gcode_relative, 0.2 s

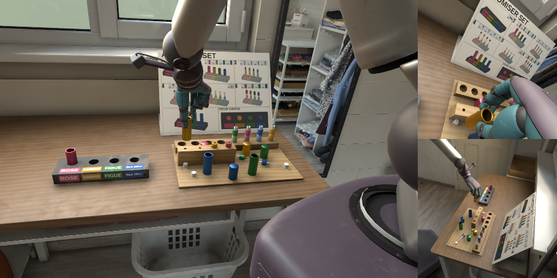R 578 44 168, 2 -3 -100, 79 -61 4, 17, tips 15 30 124, 23 62 125, 6 62 125, -10 42 56, -22 42 51. Camera -31 339 479, 76 -45 -47, -48 -87 7

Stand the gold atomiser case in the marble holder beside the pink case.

G91 G1 X20.5 Y41.7 Z-3.5 A0.3 B-0.4 C8.1 S2.1
